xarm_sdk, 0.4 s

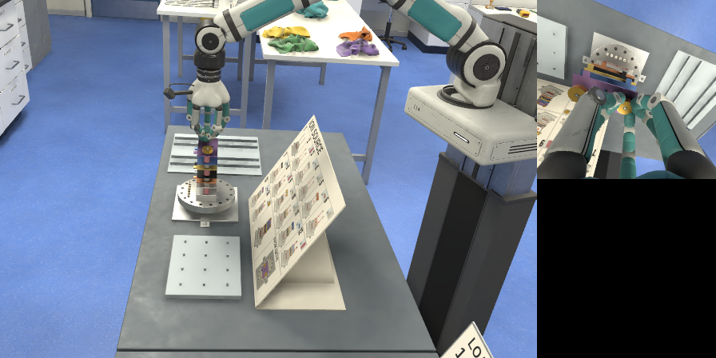R 712 -176 193, 0 0 -100, -80 -60 0, 19, tips 0 -17 146, 14 4 144, 10 12 146, -7 18 147, -10 -16 144. Base. Camera 1068 1027 793, -35 -79 -50, -93 37 8
arm.set_servo_cartesian([712.4, -175.6, 193.1, -179.9, -0.3, -53.0])
arm.set_gripper_position(102)
arm.move_thumb(0.0, -16.8, 145.7)
arm.move_index(14.4, 4.0, 144.0)
arm.move_middle(10.3, 12.4, 145.6)
arm.move_ring(-6.6, 18.3, 146.7)
arm.move_little(-10.4, -15.6, 144.3)
base.move(0.0, 0.0, 0.0)

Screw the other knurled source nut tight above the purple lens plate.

arm.set_servo_cartesian([709.0, -173.2, 192.0, -180.1, 0.2, -53.2])
arm.set_gripper_position(122)
arm.move_thumb(0.0, -19.1, 145.1)
arm.move_index(15.9, 4.9, 143.3)
arm.move_middle(8.9, 14.9, 145.1)
arm.move_ring(-10.4, 19.8, 147.1)
arm.move_little(-13.1, -15.7, 144.5)
